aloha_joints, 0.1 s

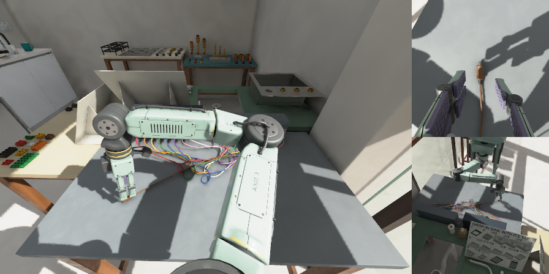R joints 26 99 -77 121 109 -87 -27, 530 270 66, -10 16 -98, 83 55 0, 46. Torso joints 595. Base. Camera 241 2 516, 77 2 -63, 2 -100 0
[0.462, 1.725, -1.343, 2.104, 1.909, -1.516, -0.478, 0.38, 0.595, 0.000, 0.000, 0.000]

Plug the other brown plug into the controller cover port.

[0.465, 1.703, -1.372, 2.117, 1.876, -1.501, -0.477, 0.23, 0.595, 0.000, 0.000, 0.000]
